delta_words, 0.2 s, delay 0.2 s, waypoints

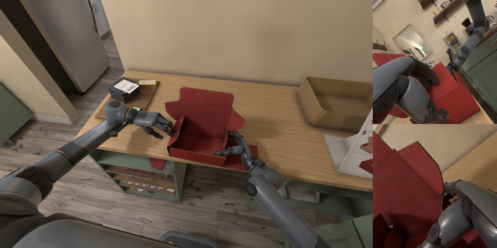R 145 550 373, -90 17 40, 40 -2 92, 96, tips 25 -20 118, 30 114 119, 6 114 121, -18 109 120. L -85 522 382, 66 74 -15, -72 68 17, 53, tips 17 -12 124, 27 -81 125, 6 -82 125, -13 -40 67. Base. Head 12 50. Camera 1409, 0 77 64, 100 0 0

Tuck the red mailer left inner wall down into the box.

R down 8 near 2 tipaway 1t491499499i500499501m500501499r500500500 L right 31 down 9 near 7 tipaway 0 close 2t500499500i500501500m500502500r500501500 B500500499
